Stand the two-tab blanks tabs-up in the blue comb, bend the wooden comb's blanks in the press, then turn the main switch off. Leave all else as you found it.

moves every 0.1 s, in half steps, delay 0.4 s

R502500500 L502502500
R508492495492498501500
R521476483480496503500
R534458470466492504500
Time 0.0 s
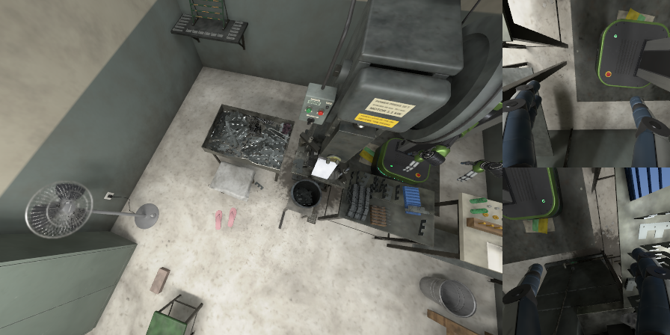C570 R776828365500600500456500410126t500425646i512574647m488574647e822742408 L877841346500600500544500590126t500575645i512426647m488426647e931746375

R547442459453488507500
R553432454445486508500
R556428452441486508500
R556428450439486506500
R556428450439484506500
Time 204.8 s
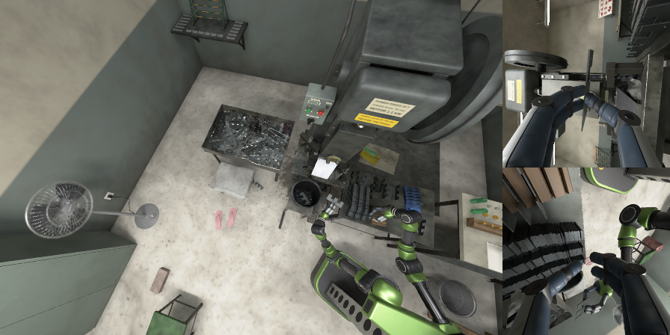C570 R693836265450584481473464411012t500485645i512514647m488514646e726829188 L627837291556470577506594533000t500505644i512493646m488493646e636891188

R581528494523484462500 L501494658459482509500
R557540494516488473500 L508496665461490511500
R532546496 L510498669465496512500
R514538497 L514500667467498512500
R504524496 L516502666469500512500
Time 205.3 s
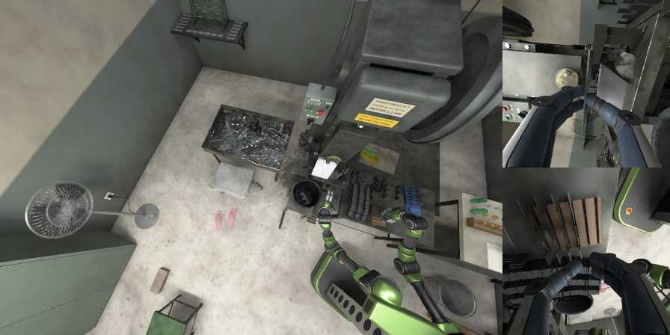C570 R713839265480598495477490403012t500485645i512514647m488514646e728837186 L624836316537497593500600503000t500505644i512493646m488493646e631884207

L523506652473500510500
L528510638477498506500
L533514621484498505500
L536514607488498503500
L534514591
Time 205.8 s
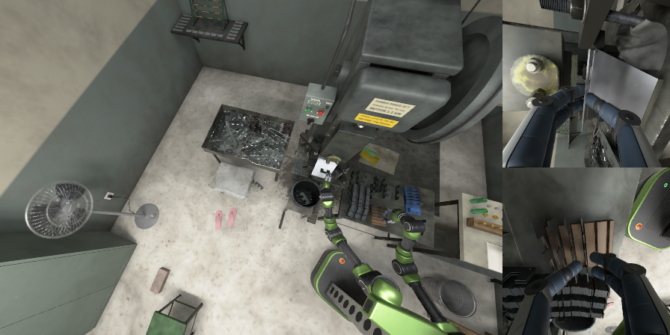C570 R719846264489599499481497402012t500485645i512514647m488514646e729845182 L626838350534522592493598479000t500505644i512493646m488493646e629863234

L531510576
L520506552
hold
hold
hold
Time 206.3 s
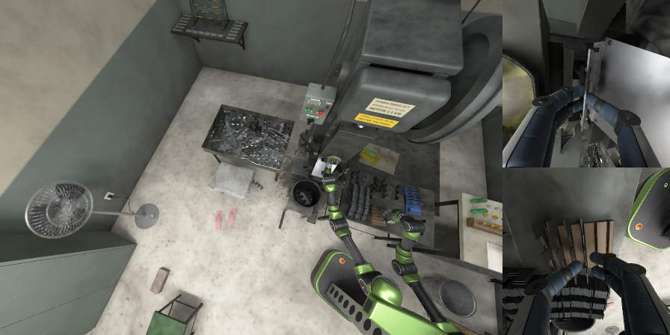C570 R719846264489599499481497402012t500485645i512514647m488514646e729846181 L632841374532532589490595470000t500505644i512493646m488493646e633841250

hold
hold
hold
hold
hold
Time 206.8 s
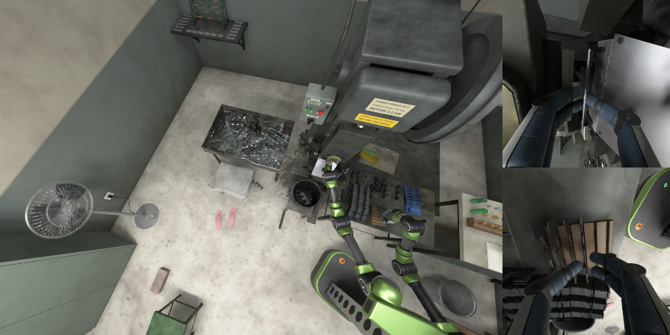C570 R719846264489599499481497402012t500485645i512514647m488514646e729846181 L634842379532532589490595469000t500505644i512493646m488493646e634834254

hold
R500498498
Lt500476486i500521488m500522487
R500500498
R500508494 L498500500500500502500
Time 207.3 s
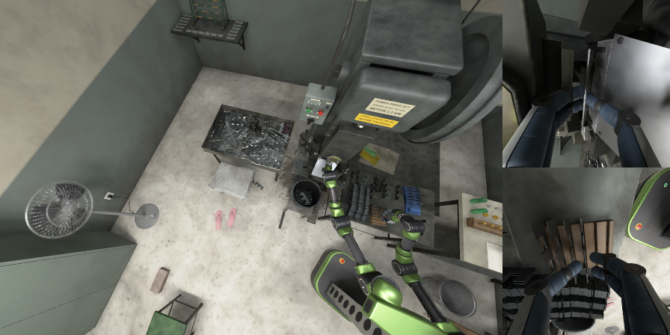C570 R719846264489599499481497402012t500485645i512514647m488514646e729846182 L634842379532532589490595469000t500505644i512493646m488493646e634834254

R499518492500502500500 L498502504
R499524492 L499504508
R498526494 L503504510500500502500
R500524496 L505502512
R500522494 L505500512
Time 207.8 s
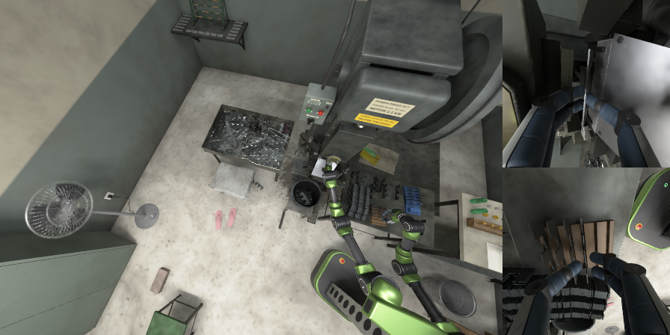C570 R719847264489599499481497402012t500485645i512514647m488514646e729846181 L634842379532532589490595469000t500506644i512493646m488493646e634834254

R501520492 L505500510
R499518492 L504498506
R498514494
R498510496 L502498500
hold
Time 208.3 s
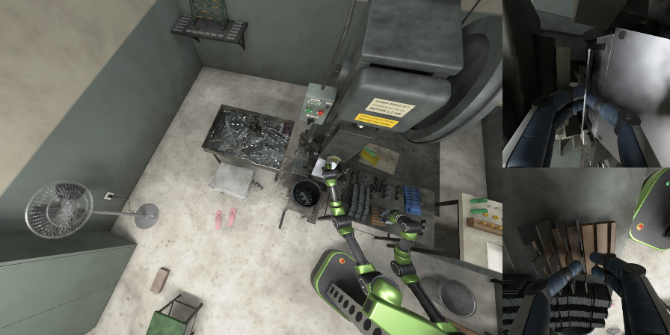C570 R719852263489599499480497402012t500485645i512514647m488514646e729849179 L635843382532533589489594469000t500506644i512493646m488493646e635830255

hold
hold
hold
hold
hold
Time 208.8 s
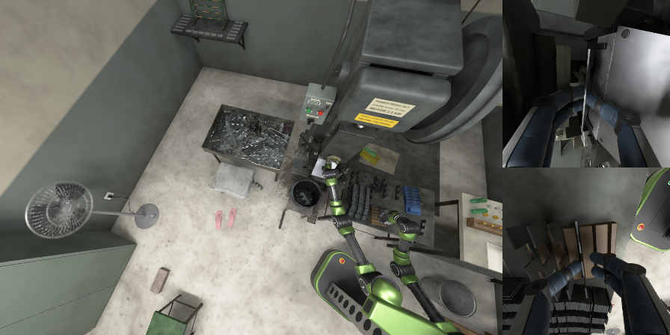C570 R719855263489599499480497402012t500485646i512514647m488514646e729852178 L635843383532533589489594469000t500506644i512493645m488493646e635829256

hold
hold
L500498500
L496498502
hold
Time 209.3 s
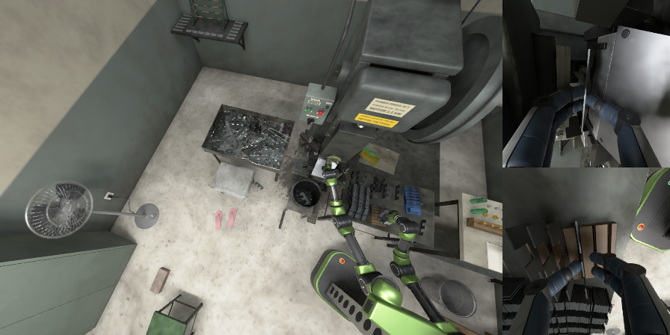C570 R719855263489599499480497402012t500485646i512514647m488514646e729852178 L635843383532533589489594469000t500506644i512493645m488493646e635828256

hold
hold
Rt500499500
hold
hold
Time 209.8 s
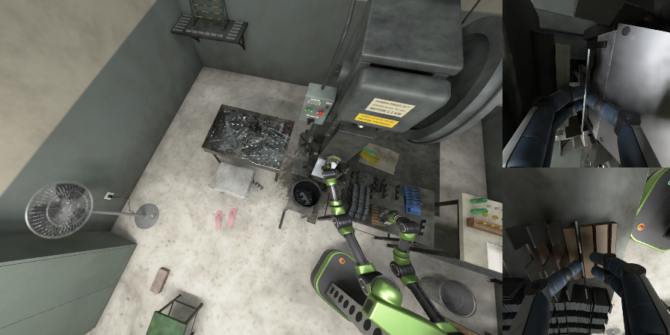C570 R719855263489599499480497402012t500485646i512514647m488514646e729852178 L634843383532533589489594469000t500506644i512493645m488493646e635828256

hold
Lt500477487m500523487
hold
hold
L500496496500500500500
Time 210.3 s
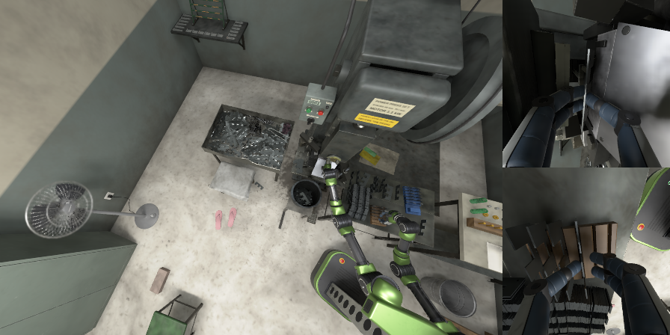C570 R719855263489599499480497402012t500484645i512514647m488514646e729852178 L634844383532533589489594469000t500506644i512493645m488493646e634828256

Rt500501500
hold
hold
Rt500503500i500497500m500498500 Lt500481490i500517491m500518490
R502498498t500505500i500495500m500496500 Lt500493497i500507497m500507497
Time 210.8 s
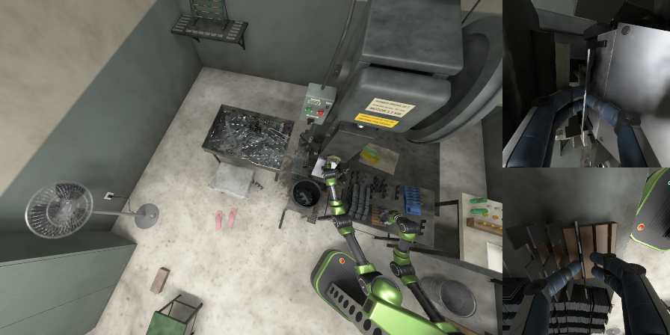C570 R719855263489599499480497402012t500485645i512514647m488514646e729852178 L634844383532533589489594469000t500506644i512493645m488493646e634828256

R502498500t500499500i500495500 L498496494502500500500t500501500i500499500m500499500
R502498502t500499500i500495500m500496501 L497496490t500502500i500498500m500498500
Ri500495500m500496501 L495496484t500503500i500497500m500497500
R502498502i500495500m500495500 L494494477t500503500i500496500m500497500
Rt500501500i500499500m500499500 L489494461t500506500i500495500m500496500
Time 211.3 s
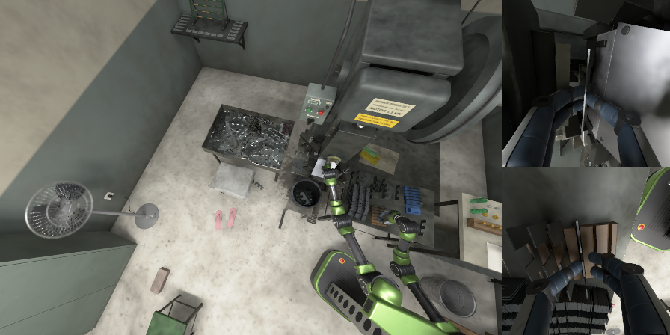C570 R719855263489599499480497402007t500487646i512511647m488512646e729852178 L634843383532533589489594469000t500507645i512492646m488493646e634828256

Rt500508497i500494497m500494497 L482490445i500497500
Rt500518492i500487494m500487494 L478484422502500498500i500497501
R500498498t500526485i500480488m500480489 L477480408504500498500
R500486498t500525485i500479488m500480489 L481476404506502496500
R500474498i500479488 L484476413
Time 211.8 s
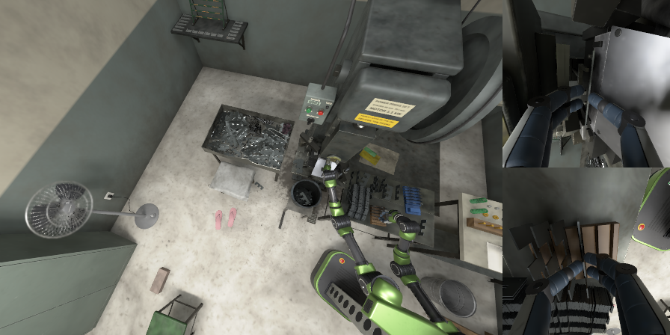C570 R719855264489599499480497402002t500487645i512505647m488507647e729851178 L633843379532533589489594469008t500513645i512488646m488488646e634832254

R500462498t500523486 L489482437
R500456498
R500450498i500479488 Lm500499500
R500448498
R500460496
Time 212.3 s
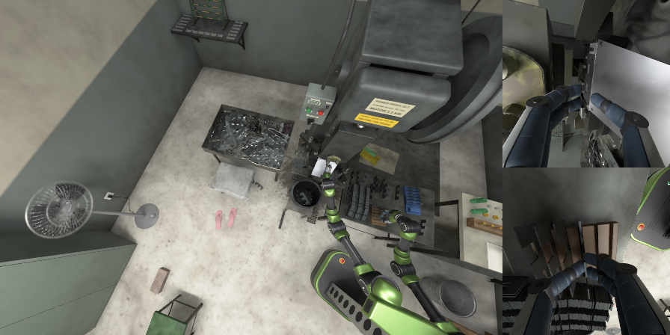C570 R719853264489599499480497402000t500492643i512504646m488505645e729850179 L628839362532530590490595472012t500515645i512486647m488487646e631848246

hold
hold
hold
hold
hold
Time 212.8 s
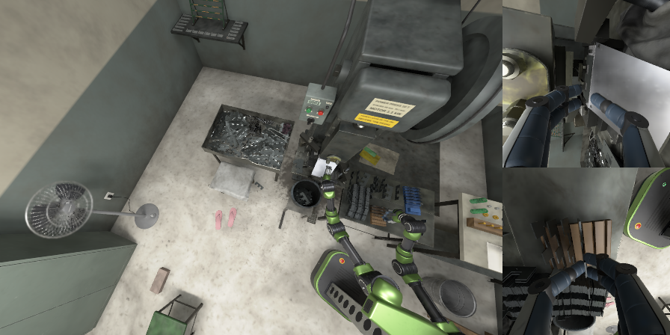C570 R719844264489599499480497402000t500492643i512504646m488505645e729845182 L628839360533530590490595472012t500515645i512486647m488486646e631851244

hold
hold
R500498498
hold
hold
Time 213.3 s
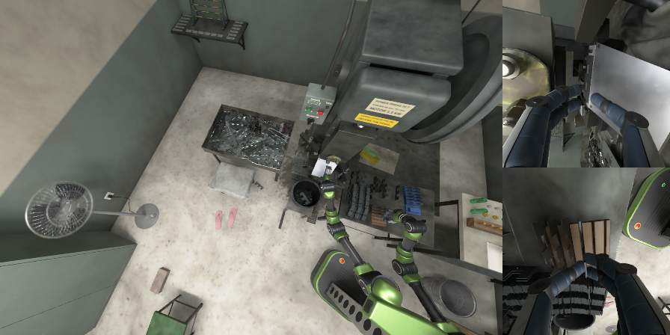C570 R719844264489599499480497402000t500492643i512504646m488505645e729844182 L628839360533530590490595472012t500515645i512486647m488486646e631851244

hold
hold
hold
hold
hold
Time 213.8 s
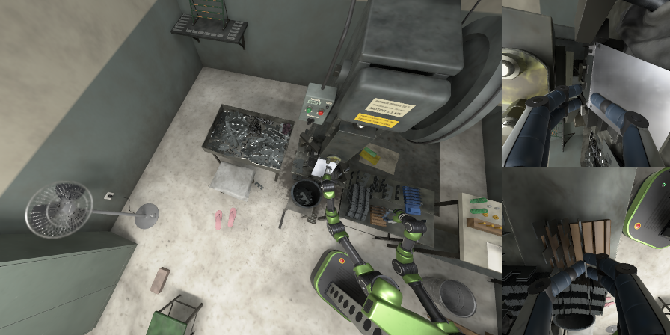C570 R719844264489599499480497402000t500492643i512504646m488505645e729844182 L628839360533530590490595472012t500515645i512486647m488486646e631851244

R498472498 L498498466504498498500t500496500i500505500m500504500
R490450497498502502500 L495502431508498499500
R466446498493506514500 L490508389512498497500t500496501i500505500
R440460498484510525500 L488510359516498495500t500496500i500506499m500504500
R420476500479514535500t500522487m500480488 L487514341519496493500t500495500i500505500m500504500
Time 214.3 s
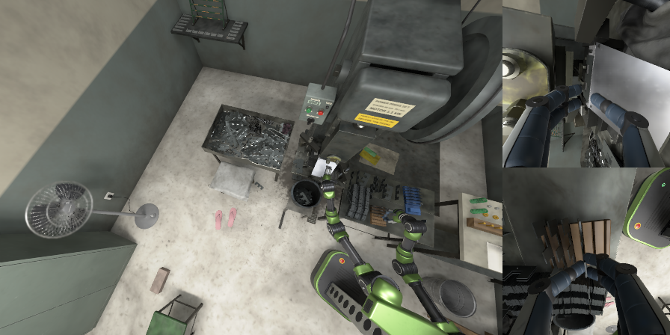C570 R719844264489599499480497402000t500492643i512504646m488505645e729844182 L628839359533530590490595472012t500515645i512486647m488486646e631851244

R410486501477516538500 L486516331519496493500t500495500i500505500m500504500
R406492499475516540500 L488520327518496495500m500504500
R406494499475516540500 L488524327516498495500t500497499i500503499m500502500
R406494499475516542500 L490536329516498495500t500488493i500510495m500509496
R404496499475516542500 L492548333514498495500t500480488i500517491m500516492
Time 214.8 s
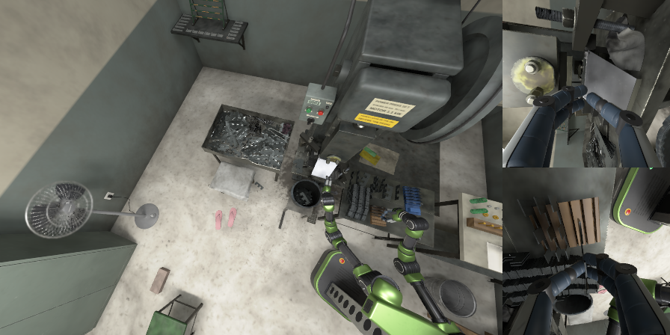C570 R709836264476597492476486404000t500492643i512504646m488504645e727836186 L626840336531520593494598481000t500508645i512494647m488492646e630868230

R404496499475518542500 L496566339510496497500t500477486i500519490m500518491
R404496499475518540500 L499580346508496499500t500485492i500513494m500512495
R406496499477518540500 L500596356504494498500t500492496i500507497m500506497
R406496499477516540500 L502608366t500499500i500502500m500501500
R404496499477516542500 L503620378498494500500t500502501i500499500m500498501
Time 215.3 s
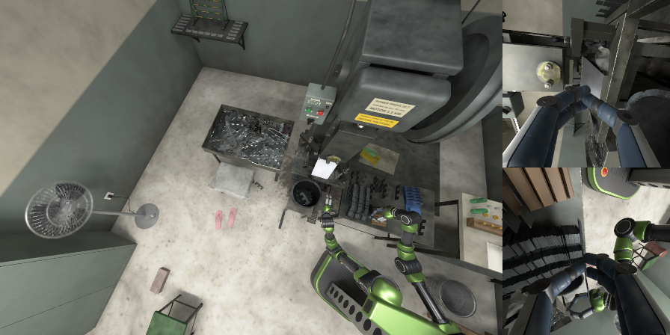C570 R689835264449583480473462412000t500492643i512504646m488504645e725829188 L623847302529509595497600491000t500502643i512498645m488497645e634886202

R402496499475516542500 L506628390494494502500
R402496499475518542500 L507636402488492503500t500501500m500499500
R406498499475518540500 L506644412482492503500
R412498498477516538500 L506650422476492504500
R424498497480514533500t500522488i500478487m500480489 L505654434470492506500
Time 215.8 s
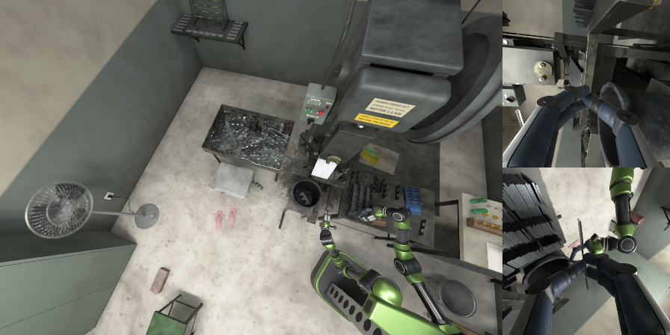C570 R669834264425562474477441423000t500492643i512504646m488504645e722827188 L623868275525507596498600493000t500504644i512496646m488496646e650895169

R448498496486510523500 L504658448463492507500
L503662458459492507500
L502664468455490507500
L504664476453490507500m500501500
L503664482451490509500
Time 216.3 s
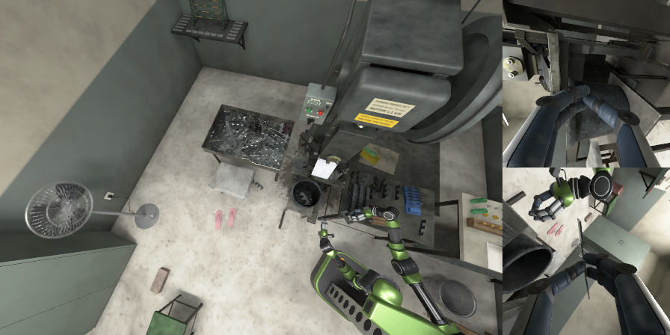C570 R651833264410536475487424436000t500492643i512504646m488504645e718828187 L624898259520522596496598478000t500504644i512496646m488495646e668892149

R500498498 L503662488453490509500
L504660494457492507500
L504656500462492505500
L503652508468492506500
L505646514472492504500
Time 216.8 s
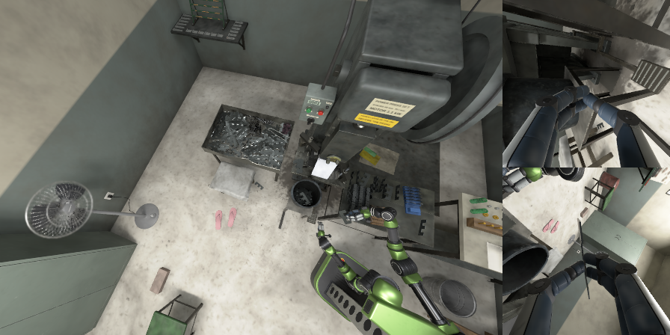C570 R649833264408532476489422438000t500492644i512504646m488504645e717829187 L624932254512551585494586450000t500504644i512496646m488496646e669891145

L507642521478494502500
L506638525480494503500
L506634527482496503500
L506630527484496501500
L505616520488496501500
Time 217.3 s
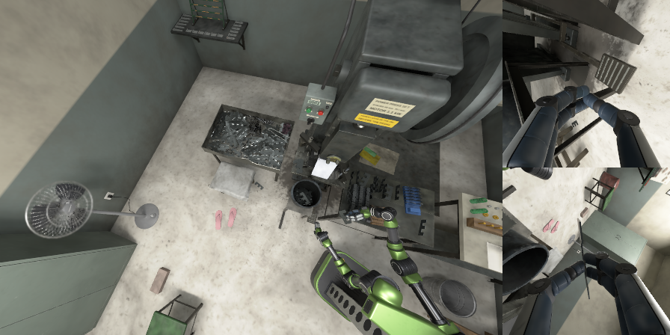C570 R649833264408532476489422438000t500492644i512504646m488504645e717829187 L624964255506570571495571430000t500504644i512496646m488496646e660893151

L503598514
L502582506
L502570500
L500566498
L502566496t500498499i500505498m500505498
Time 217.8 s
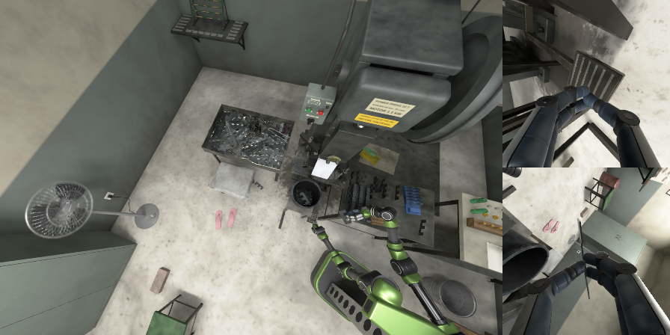C570 R649833264408532476489423438000t500492644i512504646m488504645e717829187 L625991260503577563496563423000t500504644i512496646m488496646e652895166

L502574498t500497499i500509497m500508497
L502570498t500501501i500506498m500505498
L502556496t500502502i500505499
Lm500504499
Lt500503502
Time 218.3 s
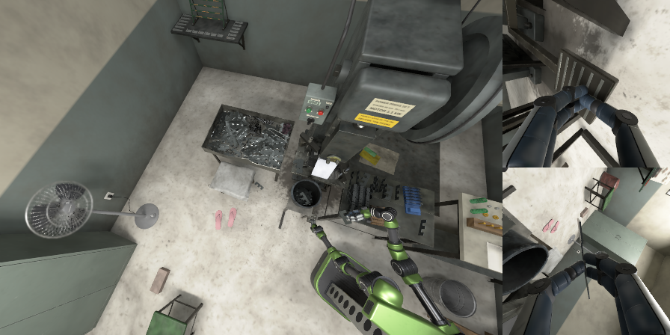C570 R649833264408532476489423438000t500492644i512504646m488504645e717828187 L625999261502577564496564423000t500499641i512494646m488494647e648894177

Lt500502502i500507499
hold
hold
hold
hold
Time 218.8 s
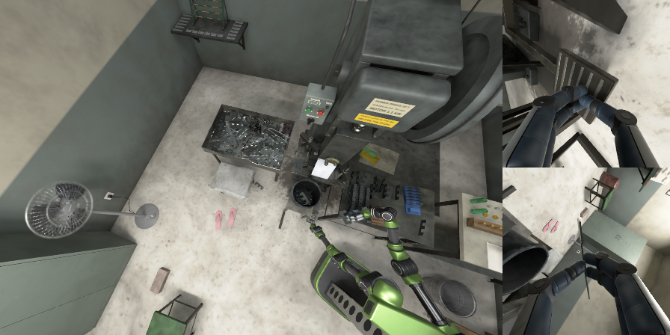C570 R649833264408532476489423438000t500492644i512504646m488504645e717828187 L625999261503577564496564423000t500498641i512493646m488493646e646893183

R496500502
R496500504 L502518498
hold
R498500502
hold
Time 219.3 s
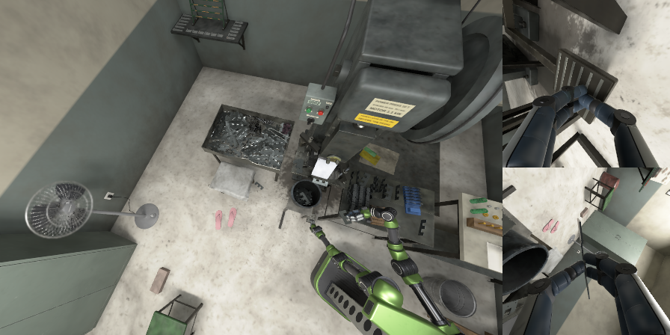C570 R649833264408532476489423438000t500492644i512504646m488504645e717828187 L625999261503577564496564423000t500498642i512493646m488493647e646893183

hold
L502488498
L502456498t500506502i500504499m500502499
L502424498t500514503i500496500m500495500
L500402494500502500500t500520504i500490500m500490500
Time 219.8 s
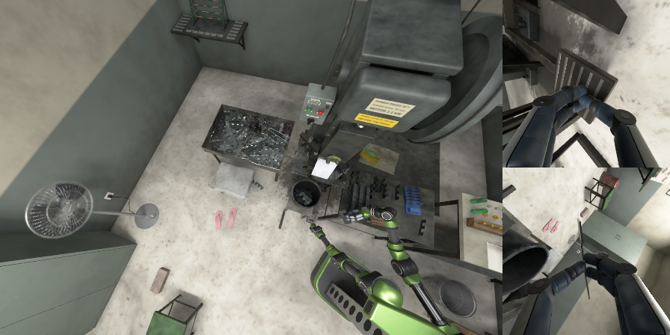C570 R648833264408532476489423438000t500492644i512504646m488504645e717828187 L625999261503577564496564423000t500498642i512493646m488493647e646893183

L499380486506506498500t500522505i500489501m500490500
L496358478514510497500t500524505
L492334473522514498500t500509501
Rt500521489m500479488 L490326467528518496500t500502500
L488324465532520496500t500497500
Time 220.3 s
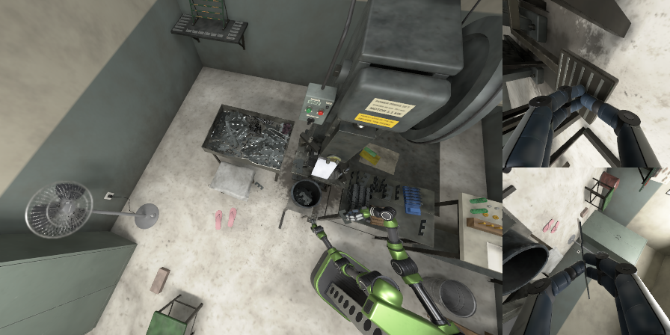C570 R648834265408532476489422438000t500492644i512504646m488504645e717828187 L625998260503577563496563423003t500507643i512488646m488487646e649895173

L488324467534522494500
L490326469541524493500
L492328473547528491500
L496340478551530490500
L495352484553532488500
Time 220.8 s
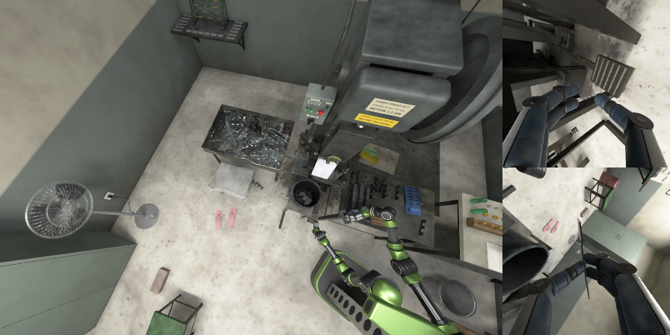C570 R648833265408532476489422438000t500491644i512504646m488504645e717828187 L624966255512567574490575434021t500520646i512482647m488482647e659894155

L497368490555532488500
L498378494557532488500
L500388496557532486500
L500392498557532486500
L498396498555532486500
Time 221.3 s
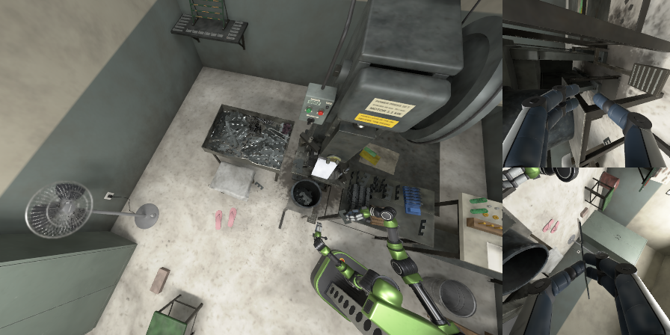C570 R648833265408532476489422438000t500491644i512504646m488504645e717828187 L623934251531540586486592462020t500519646i512482647m488482647e669892150

L498398500555532486500
L498398500555532486500
L500400502555532486500
L502396502553532486500
L504392506553532488500
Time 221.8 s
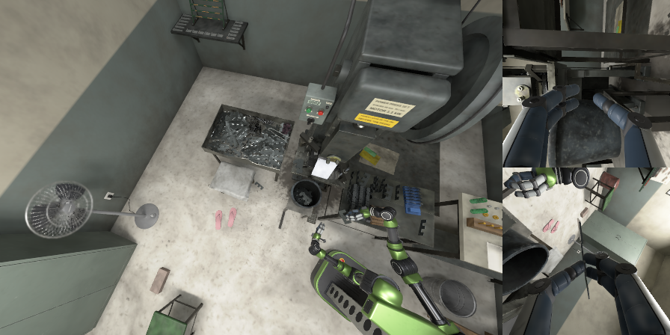C570 R648833265408532476489422438000t500491644i512504646m488504645e717828187 L623911251552503585492600501020t500519646i512482647m488482647e669893156

L505382510553534488500
L507372515551534490500
L509364519549536491500
L512358523545536493500
L514356525540536495500
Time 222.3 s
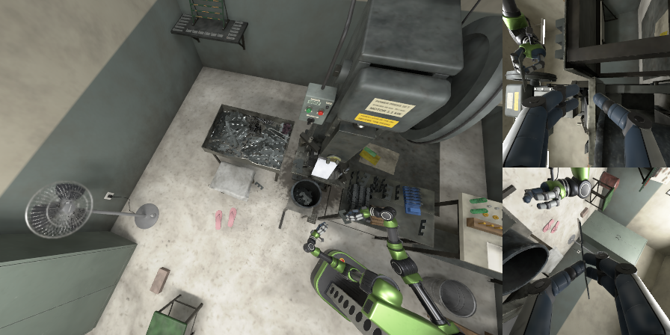C570 R648833265408532476489422438000t500491644i512504646m488504645e717828187 L624890252568469567505592538020t500519646i512482647m488482647e660894163

L516358527538534497500
L522364528534530496500
L530376526530526498500
L540404523520518497500
L547432517
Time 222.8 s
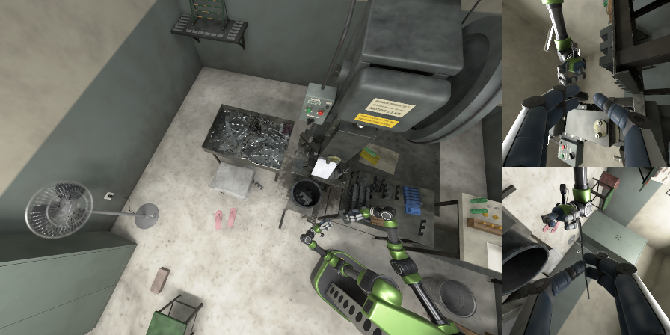C570 R648833265408532476489422438000t500491644i512504646m488504645e717828187 L626862256578449535522576561020t500519646i512482647m488482647e646895172

L537462511
hold
hold
hold
hold
